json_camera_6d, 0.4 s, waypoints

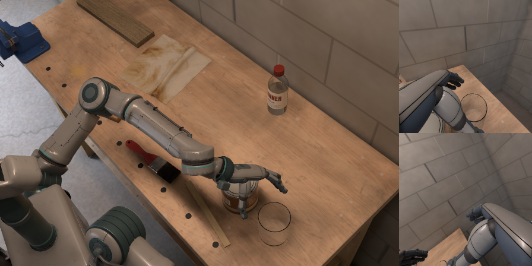R 191 319 978, 18 -62 76, 96 -5 -27, 93, tips 15 -10 122, 21 103 119, 4 105 123, -13 105 119, -28 101 98. L 164 174 1166, 38 83 40, -84 49 -21, 93, tips 15 14 120, 21 -107 117, 4 -108 121, -13 -108 118, -29 -105 96. Camera 1253, -11 -56 -82
{"right": {"position": [0.191, 0.319, 0.978], "rotation": [-0.209, -0.781, -0.588, 0.961, -0.052, -0.273], "gripper": 0.093, "thumb": [0.015, -0.010, 0.122], "index": [0.021, 0.103, 0.119], "middle": [0.004, 0.105, 0.123], "ring": [-0.013, 0.105, 0.119], "little": [-0.028, 0.101, 0.098]}, "left": {"position": [0.164, 0.174, 1.166], "rotation": [0.376, 0.257, -0.890, -0.844, 0.491, -0.214], "gripper": 0.093, "thumb": [0.015, 0.014, 0.120], "index": [0.021, -0.107, 0.117], "middle": [0.004, -0.108, 0.121], "ring": [-0.013, -0.108, 0.118], "little": [-0.029, -0.105, 0.096]}}

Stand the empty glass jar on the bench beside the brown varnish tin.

{"right": {"position": [0.191, 0.319, 0.978], "rotation": [-0.209, -0.782, -0.588, 0.961, -0.051, -0.273], "gripper": 0.093, "thumb": [0.015, -0.010, 0.122], "index": [0.021, 0.103, 0.119], "middle": [0.004, 0.105, 0.123], "ring": [-0.013, 0.105, 0.119], "little": [-0.028, 0.101, 0.098]}, "left": {"position": [0.141, 0.159, 1.140], "rotation": [0.377, 0.260, -0.889, -0.845, 0.489, -0.215], "gripper": 0.093, "thumb": [0.015, 0.013, 0.120], "index": [0.022, -0.107, 0.117], "middle": [0.004, -0.108, 0.121], "ring": [-0.012, -0.108, 0.118], "little": [-0.029, -0.105, 0.096]}}
